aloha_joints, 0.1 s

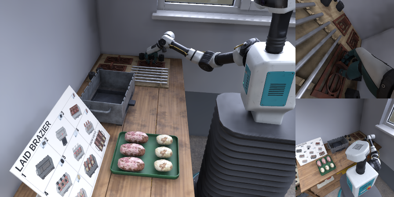R joints 42 45 66 38 -68 -25, 568 -610 840, 1 -24 -97, 100 5 0, 23, tips 15 28 124, 24 66 125, 6 66 125, -10 40 66, -22 39 59. Torso joints 256. Base. Camera 399 898 1561, 10 -82 -57, -99 -14 3
[0.734, 0.783, 1.157, 0.670, -1.189, -0.433, 0.24, 0.015, 0.028, 0.124, 0.024, 0.066, 0.125, 0.006, 0.066, 0.125, -0.010, 0.040, 0.066, -0.022, 0.039, 0.059, 0.256, 0.000, 0.000, 0.000]

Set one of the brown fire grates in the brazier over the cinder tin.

[0.734, 0.783, 1.157, 0.671, -1.189, -0.434, 0.13, 0.015, 0.033, 0.124, 0.024, 0.061, 0.125, 0.006, 0.061, 0.125, -0.010, 0.040, 0.066, -0.021, 0.040, 0.059, 0.256, 0.000, 0.000, 0.000]
